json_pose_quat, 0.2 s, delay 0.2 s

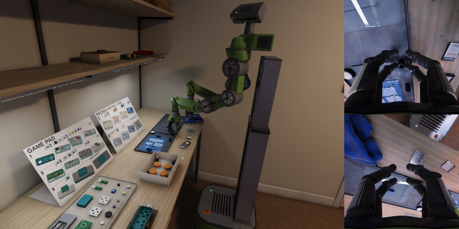R 403 -192 114, 0 0 -100, -40 91 0, 21, tips 18 -18 147, 18 18 147, -18 18 147, -18 -18 147. L 479 -10 29, 0 0 -100, -99 15 0, 14, tips 18 15 146, 18 -14 147, -18 -15 147, -18 15 148. Base. Camera 82 1399 730, 27 -90 -35, -95 -30 3
{"right": {"position": [0.403, -0.192, 0.114], "rotation": [0.001, 0.206, -0.978, 0.001], "gripper": 0.021, "thumb": [0.018, -0.018, 0.147], "index": [0.018, 0.018, 0.147], "middle": [-0.018, 0.018, 0.147], "ring": [-0.018, -0.018, 0.147]}, "left": {"position": [0.479, -0.010, 0.029], "rotation": [0.001, -0.653, 0.757, -0.002], "gripper": 0.014, "thumb": [0.018, 0.015, 0.146], "index": [0.018, -0.014, 0.147], "middle": [-0.018, -0.015, 0.147], "ring": [-0.018, 0.015, 0.148]}, "base": [0.000, 0.000, 0.000]}

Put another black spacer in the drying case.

{"right": {"index": [0.018, 0.019, 0.147], "middle": [-0.018, 0.019, 0.147], "ring": [-0.018, -0.018, 0.146]}, "left": {"position": [0.480, -0.009, 0.029], "rotation": [-0.003, -0.653, 0.757, -0.002], "gripper": 0.000, "thumb": [0.018, 0.007, 0.143], "index": [0.018, -0.001, 0.141], "middle": [-0.018, 0.000, 0.141], "ring": [-0.018, -0.001, 0.141]}}
